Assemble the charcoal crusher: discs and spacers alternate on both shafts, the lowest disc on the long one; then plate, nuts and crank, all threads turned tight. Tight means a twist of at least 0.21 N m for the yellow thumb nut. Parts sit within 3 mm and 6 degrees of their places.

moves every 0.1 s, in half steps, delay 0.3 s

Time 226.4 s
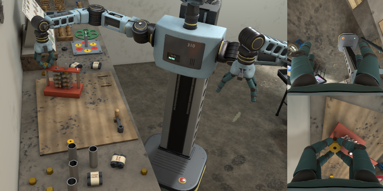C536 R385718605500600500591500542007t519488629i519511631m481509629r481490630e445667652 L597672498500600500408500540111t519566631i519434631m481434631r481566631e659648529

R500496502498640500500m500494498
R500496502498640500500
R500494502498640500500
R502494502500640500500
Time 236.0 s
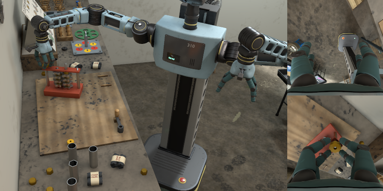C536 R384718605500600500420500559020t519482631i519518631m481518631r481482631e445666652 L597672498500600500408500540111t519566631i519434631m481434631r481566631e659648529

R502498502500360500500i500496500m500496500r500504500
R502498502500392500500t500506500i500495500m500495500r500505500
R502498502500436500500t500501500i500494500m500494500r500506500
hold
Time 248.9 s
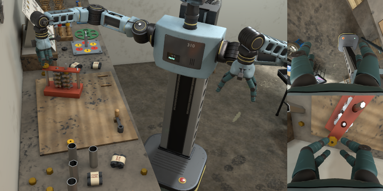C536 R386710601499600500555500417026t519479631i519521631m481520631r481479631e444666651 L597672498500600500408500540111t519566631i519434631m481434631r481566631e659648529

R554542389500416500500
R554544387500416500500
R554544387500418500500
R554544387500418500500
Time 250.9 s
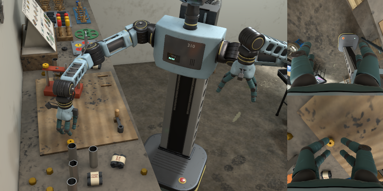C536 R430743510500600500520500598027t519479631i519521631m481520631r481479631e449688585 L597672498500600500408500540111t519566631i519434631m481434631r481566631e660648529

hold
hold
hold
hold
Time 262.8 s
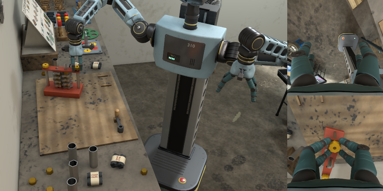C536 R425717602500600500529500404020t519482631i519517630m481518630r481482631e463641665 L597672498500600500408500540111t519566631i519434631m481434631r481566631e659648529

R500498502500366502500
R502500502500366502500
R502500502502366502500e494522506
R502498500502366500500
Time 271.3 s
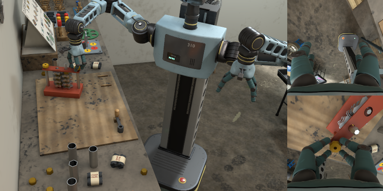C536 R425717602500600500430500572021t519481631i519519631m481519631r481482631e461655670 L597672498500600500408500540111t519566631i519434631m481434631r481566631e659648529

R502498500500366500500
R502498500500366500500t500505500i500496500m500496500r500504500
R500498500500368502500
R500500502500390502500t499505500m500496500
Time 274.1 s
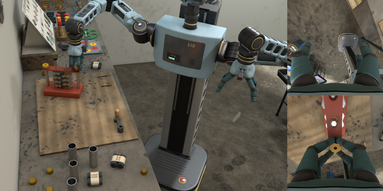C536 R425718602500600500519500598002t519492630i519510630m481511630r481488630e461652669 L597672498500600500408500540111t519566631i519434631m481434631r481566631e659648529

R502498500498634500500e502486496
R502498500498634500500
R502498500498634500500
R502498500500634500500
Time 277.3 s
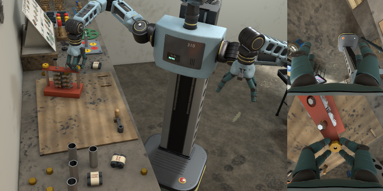C536 R425718602500600500539500592021t518481631i519518631m481519631r481481631e461652669 L597672498500600500408500540111t519566631i519434631m481434631r481566631e659648529

R500500502500366500500
R500500502500368502500
R502500502500368502500
R502498502500368500500e498514504
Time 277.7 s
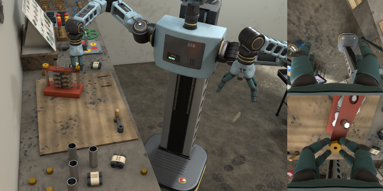C536 R425718602500600500463500593021t518481631i519518631m481519631r481481631e461654670 L597672498500600500408500540111t519566631i519434631m481434631r481566631e659648529

R502498502500366500500
R500498502500366500500
R502500502500366500500
R502500500500366502500t500505500i500495500m500495500r500505500
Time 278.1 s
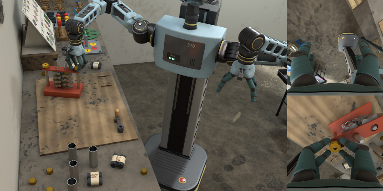C536 R425718602500600500408500540021t518481631i519518631m481519631r481481631e461656670 L597672498500600500408500540111t519566631i519434631m481434631r481566631e659648529

R502498500500366502500e496514500
R502498500500390502500t500505500i500495500m500495500r500505500
R502498502502432500500t500505500i500495500m500495500r500505500
Rt500501499i500498499m500498499r500502499
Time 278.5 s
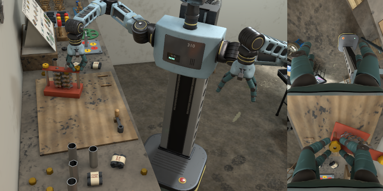C536 R425718602500600499407500463020t518482631i519518631m481518631r481482631e460657671 L597672498500600500408500540111t519566631i519434631m481434631r481566631e659648529

Rt500505498i500493497m500492497r500508497
Rt500505498i500492497m500492497r500508497
Ri500493498
R502498502498524500500
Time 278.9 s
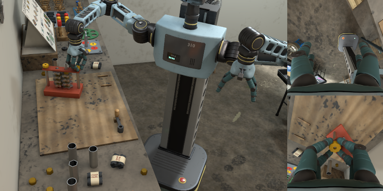C536 R425718602500600500435500424008t518488631i519512631m481513631r481486631e460659671 L597672498500600500408500540111t519566631i519434631m481434631r481566631e659648529

R502498502498564500500
R502498502500604500500
R502498500500626500500e500494498
R502498500500632500500t500504499i500495498m500494498r500506498
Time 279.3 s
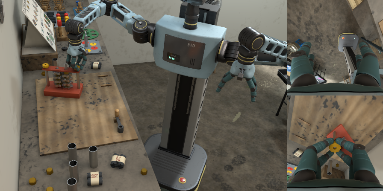C536 R425718602500600500431500428003t519490630i519509630m481510630r481489630e460659671 L597672498500600500408500540111t519566631i519434631m481434631r481566631e659648529

R502498500498632500500i500494497m500493497r500507497
R502498500498634500500t500505498i500493497m500492497r500508497
R502498500500634500500e500492498
R502498500500634500500m500492497
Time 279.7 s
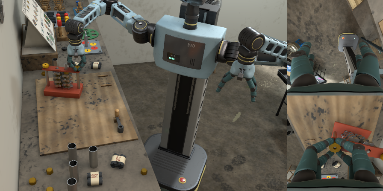C536 R425718602500600500400500490002t519490630i519509630m481510630r481490630e460658670 L597672498500600500408500540111t519566631i519434631m481434631r481566631e659648529

R502498500500634500500
R502498500498634500500
R502498500498634500500e502492498
R502498500500632500500
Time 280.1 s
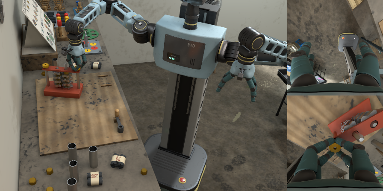C536 R425718602500600500423500563001t519491630i519508630m481510630r481491630e460656670 L597672498500600500408500540111t519566631i519434631m481434631r481566631e659648529

R502498500500632500500
R502498500500634500500
R502498500500634500500
R502498500500634500500e502488496
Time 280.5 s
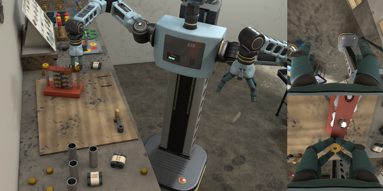C536 R425718602500600500490500599000t519492630i519508630m481510630r481491630e461654670 L597672498500600500408500540111t519566631i519434631m481434631r481566631e659648529

R502498500500632500500
R502498500498634500500
R502498500498634500500
R502498500500634500500e502486496
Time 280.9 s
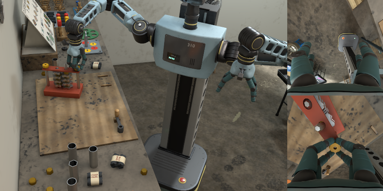C536 R425718602500600500563500578000t519492630i519508630m481510630r481491630e461651669 L597672498500600500408500540111t519566631i519434631m481434631r481566631e659648529

R500498500500634500500
R500498500500634500500
R500498500500634500500
R500498500498632500500e504484494
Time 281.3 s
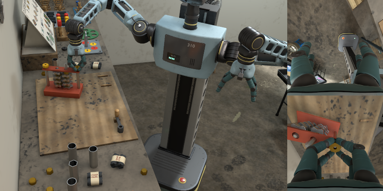C536 R425718602500600500599500511000t519492630i519508630m481509630r481491630e462649668 L597672498500600500408500540111t519566631i519434631m481434631r481566631e659648529

R500498500498632500500
R500498500498634500500
R500498500500634500500
R500498500500634500500t500502499i500494497m500494497r500506497e503478490
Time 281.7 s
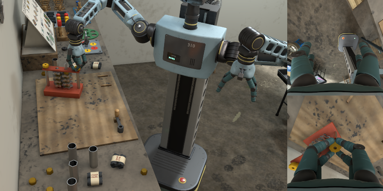C536 R425718602500600500578500438000t519492630i519508630m481509630r481491630e462646667 L597672498500600500408500540111t519566631i519434631m481434631r481566631e659648529

R500498500500634500500t500498500i500501499m500500499r500500499
R500498502498586500500t499492501i500508501m500507501r500493501
R500498502498504500500t499491501i500511501m500509501r500492501
R502498502500426500500t499491501i500511502m500510501r500491501
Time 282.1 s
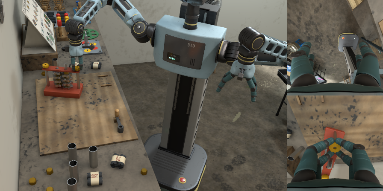C536 R425718602500600500512500401001t519491630i519508630m481509630r481490630e463642665 L597672498500600500408500540111t519566631i519434631m481434631r481566631e659648529

R502498502500382500500t500494501i500508501m500506501r500493501
R502498502500368500500t500498500i500503500r500497500e493528512
R502500502500366500500i500500501r500499500
R500500502500368502500t500501500i500499500m500499500r500501500
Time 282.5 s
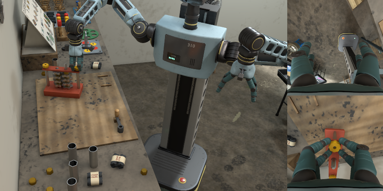C536 R425718602500600500510500401020t518481631i519518631m481518631r481482631e463641665 L597672498500600500408500540111t519566631i519434631m481434631r481566631e659648529

R502500502502368502500t500501500m500499500
R502498502502368502500e494522506
R502498502502366500500
R502498502500366500500
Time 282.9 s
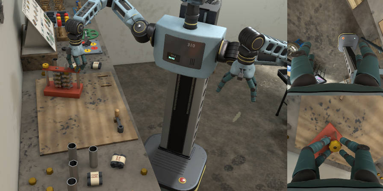C536 R425718602500600499577500436023t518481631i519519631m481519631r481481631e462645667 L597672498500600500408500540111t519566631i519434631m481434631r481566631e660648529

R500500502500366500500
R502500502500366500500
R502498500500368502500e496520504
R502498500500368502500
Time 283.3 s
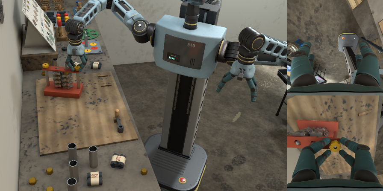C536 R425718602500600500600500509022t518481631i519519631m481518631r481481631e462648668 L597672498500600500408500540111t519566631i519434631m481434631r481566631e659648529

R502498502500368502500
R500498502500366500500
R502498502500366500500
R502500502500366500500e496518504
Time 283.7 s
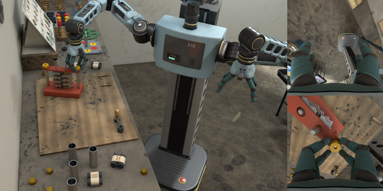C536 R425718602500600500564500577022t518481631i519519631m481518631r481481631e461651669 L597672498500600500408500540111t519566631i519434631m481434631r481566631e659648529

R502500502500366502500
R502500500500366502500
R500498500500368502500
R502498502500368500500
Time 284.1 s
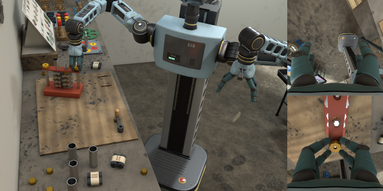C536 R425718602500600500491500600022t518481631i519519631m481518631r481481631e461653670 L597672498500600500408500540111t519566631i519434631m481434631r481566631e659648529

R502498502500368500500e498512502
R502500502500366500500
R500500502500366502500
R500500502500366502500e496516500
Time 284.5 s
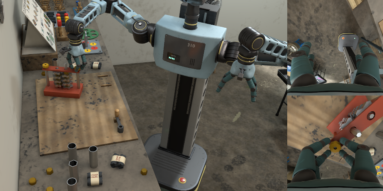C536 R425718602500600499424500565022t518481631i519519631m481518631r481481631e461655670 L597672498500600500408500540111t519566631i519434631m481434631r481566631e659648529

R502498502502366500500
R502498500502368500500t500505500i500495500m500495500r500505500
R502498500500368500500
R502500500500390500500t500505500i500495500m500495500r500505500
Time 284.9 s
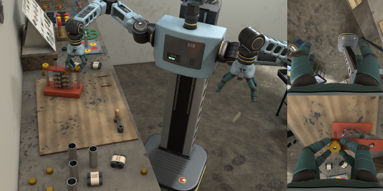C536 R425718602500600499400500492022t518481631i519519631m481518631r481481631e460657671 L597672498500600500408500540111t519566631i519434631m481434631r481566631e659648529

R502498502500432500500t500505500i500495500m500495500r500501500
R502498502500470500500t500505500i500495500m500499500
Rt500502499i500496498m500495498r500505498
Rt500503498i500494497m500492497r500509497
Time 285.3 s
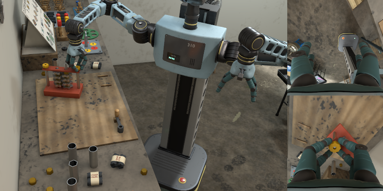C536 R425718602500600500430500428012t518486631i519514631m481514631r481485631e460659671 L597672498500600500408500540111t519566631i519434631m481434631r481566631e659648529

Rt500501498i500498498m500495497r500506498
R500500502500524500500t500504498i500494497m500491496r500509497
R502500502500568500500t500505498i500493497m500490496r500509496e500500500
R502498502500608500500m500490496r500509496
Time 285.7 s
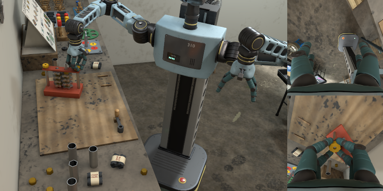C536 R425718602500600500436500423006t519488631i519510630m481512631r481488630e460659671 L597672498500600500408500540111t519566631i519434631m481434631r481566631e659648529

R502498502500630500500t500506498i500493497m500490496r500509496
R502498502500636500500t500506498i500492497m500489495r500511496
R502498502500638500500t499507498i500490496m500487495r500512495e502492500
R502498502500638500500t499507497i500489495m500487494r500513494
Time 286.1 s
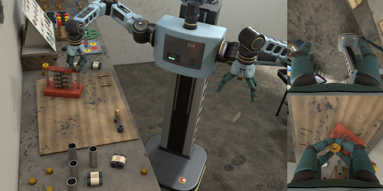C536 R425718602500600500411500455002t519490629i519508629m481509630r481491630e460658670 L597672498500600500408500540111t519566631i519434631m481434631r481566631e659648529

R502498502500638500500m500487494r500513494
R502498500500638500500i500489495m500487494
R502498500500638502500e502492500
R502498500498638502500r500513494
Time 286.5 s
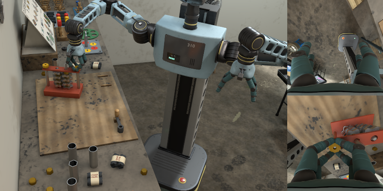C536 R425718602500600500406500533000t519492629i519507629m481508630r481491630e460657670 L597672498500600500408500540111t519566631i519434631m481434631r481566631e659648529

R502498500498638500500
R502498500498638500500
R500498500500638500500e500490496
R500498500500630500500
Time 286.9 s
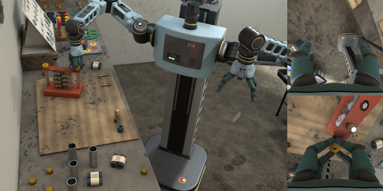C536 R425718603500600500458500591000t519492629i519507629m481508630r481492630e460655670 L597672498500600500408500540111t519566631i519434631m481434631r481566631e659648529

R500498500500616500500
R500498500500604500500
R500498500500598500500
R500498500500594500500
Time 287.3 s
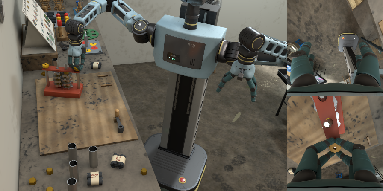C536 R425718602500600500535500594000t519492629i519507629m481508630r481492629e461653670 L597672498500600500408500540111t519566631i519434631m481434631r481566631e659648529

R500498502498594500500e502494498
R500498502500594500500
R500498502500594500500
R500498502500594500500
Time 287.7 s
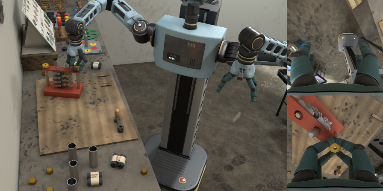C536 R425718602500600500580500560000t519492629i519507629m481508630r481492629e461651669 L597672498500600500408500540111t519566631i519434631m481434631r481566631e659648529

R500498502500594500500
R500498502498596500500
R500498502500596500500e502492498
R500498502500584500500
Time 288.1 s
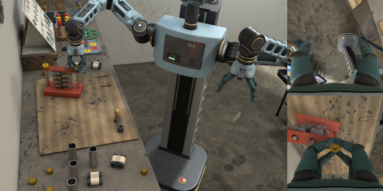C536 R425718602500600500600500509000t519492629i519506629m481508630r481494629e461649668 L597672498500600500408500540111t519566631i519434631m481434631r481566631e659648529

R502500502500500500500
hold
hold
hold
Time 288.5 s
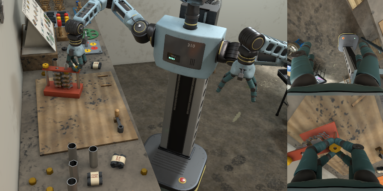C536 R425718602500600500592500460000t519491629i519505628m481509630r481494629e462647668 L597672498500600500408500540111t519566631i519434631m481434631r481566631e659648529

hold
R500498502500498500500t499506498
R500498502500486500500t499504498i500492496m500490495r500509495
R500498502500476500500t499497501i500502500m500500499r500500499
R500500502500478500500t499489502i500511502m500510501r500490501
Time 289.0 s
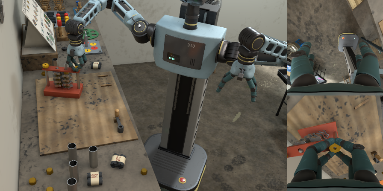C536 R425718602500600500597500475000t519493629i519506629m481507630r481493629e462648668 L597672498500600500408500540111t519566631i519434631m481434631r481566631e659648529

R500500502500486500500t499487502i500513502m500513502r500488502
Rt499487502i500513502m500515502r500487502
Ri500511501m500513501r500493501
Rt500498500i500504500m500506500
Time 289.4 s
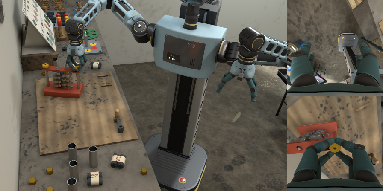C536 R425718602500600500599500485003t519490629i519509629m481508629r481490629e462648668 L597672498500600500408500540111t519566631i519434631m481434631r481566631e659648529

Rt500501500i500500501m500501500r500501500
Ri500498500m500497500r500501500
R504492500
R508464496500490500500
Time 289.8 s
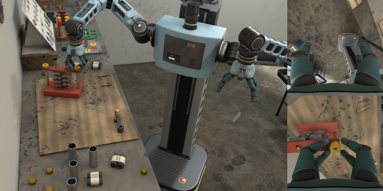C536 R425718603500600500599500487028t518478631i519522631m481523631r481479631e462648668 L597672498500600500408500540111t519566631i519434631m481434631r481566631e659648529

R515436487500476502500
R530436470500448502500
R546458454500422500500
R557492439500400500500
R562514431500388500500
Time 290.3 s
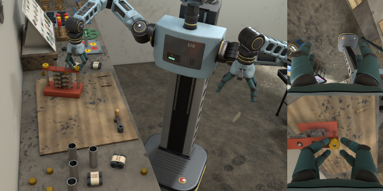C536 R426714602500600500600500492025t518480631i519521631m481520631r481480631e462648668 L597672498500600500408500540111t519566631i519434631m481434631r481566631e659648529

R564530429500382500500
R566534428500380498500
R566536428500380498500
R568536428498382500500
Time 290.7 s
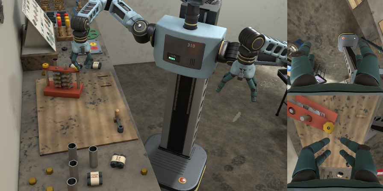C536 R434710592499600500591501542025t518480631i519520631m481520631r481480631e458650665 L597672498500600500408500540111t519566631i519434631m481434631r481566631e659648529

R568536428498382500500
R568536428498382500500
R566534428500380500500
R566534426500380500500
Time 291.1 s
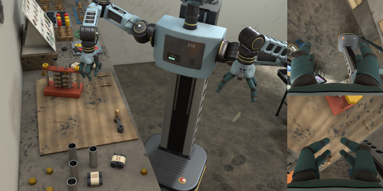C536 R445716580500600501541500591025t518480631i519520631m481520631r481480631e448658656 L597672498500600500408500540111t519566631i519434631m481434631r481566631e659648529

R566536426500380500500e471592399
R568536428498380500500
R568536428498380500500
R568534428498380500500
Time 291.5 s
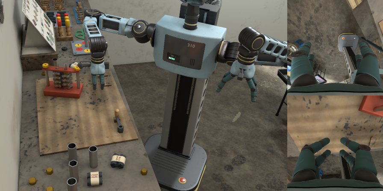C536 R457722568499600500472499596025t518480631i519520631m481520631r481480631e440672642 L597672498500600500408500540111t519566631i519434631m481434631r481566631e659648529

R566534428500382500500
R564536429500382500500
R563538435500390500500
R555540441498400500500
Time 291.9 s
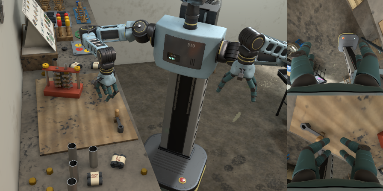C536 R468728555499600500416500555025t518480631i519520631m481520631r481480631e438686624 L597672498500600500408500540111t519566631i519434631m481434631r481566631e660648529

R542536458498426500500
R525530473498452500500
R511520489498476500500
R504510498
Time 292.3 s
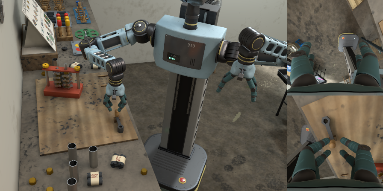C536 R479735544499600501400499492025t518480631i519520631m481520631r481480631e442695608 L597672498500600500408500540111t519566631i519434631m481434631r481566631e660648529

hold
hold
hold
hold
